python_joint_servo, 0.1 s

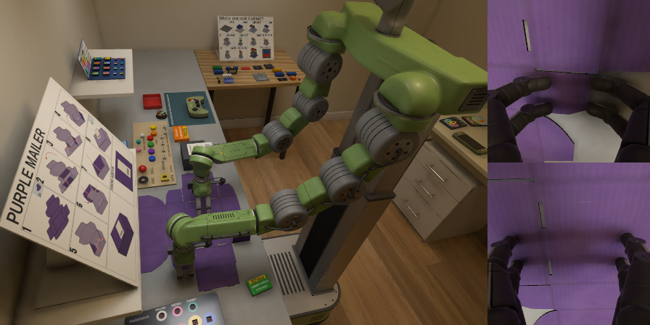R joints -13 -5 38 62 142 116 65, 483 -101 794, 1 0 -100, 0 100 0, 126, tips 18 -75 146, 18 74 146, -18 74 147, -18 -74 146. L joints -3 22 15 51 155 106 60, 577 134 782, 1 -15 -99, 0 99 -15, 43, tips 18 31 131, 18 -27 130, -18 -27 130, -18 31 131. Torso joints 759. Base. Camera 607 676 1767, -25 -69 -68, -96 24 11
right.servo_j([-0.231, -0.090, 0.661, 1.082, 2.470, 2.019, 1.128])
right.gripper.move(0.126)
right.move_thumb(0.018, -0.075, 0.146)
right.move_index(0.018, 0.074, 0.146)
right.move_middle(-0.018, 0.074, 0.147)
right.move_ring(-0.018, -0.074, 0.146)
left.servo_j([-0.055, 0.388, 0.260, 0.887, 2.706, 1.843, 1.041])
left.gripper.move(0.043)
left.move_thumb(0.018, 0.031, 0.131)
left.move_index(0.018, -0.027, 0.130)
left.move_middle(-0.018, -0.027, 0.130)
left.move_ring(-0.018, 0.031, 0.131)
torso.move(0.759)
base.move(0.000, 0.000, 0.000)

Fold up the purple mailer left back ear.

right.servo_j([-0.234, -0.080, 0.638, 1.068, 2.480, 1.992, 1.147])
right.gripper.move(0.118)
right.move_thumb(0.018, -0.067, 0.149)
right.move_index(0.018, 0.070, 0.147)
right.move_middle(-0.018, 0.071, 0.147)
right.move_ring(-0.018, -0.070, 0.147)
left.servo_j([-0.060, 0.376, 0.283, 0.904, 2.699, 1.885, 1.029])
left.gripper.move(0.028)
left.move_thumb(0.018, 0.027, 0.131)
left.move_index(0.018, -0.028, 0.130)
left.move_middle(-0.018, -0.028, 0.130)
left.move_ring(-0.018, 0.027, 0.130)
torso.move(0.758)
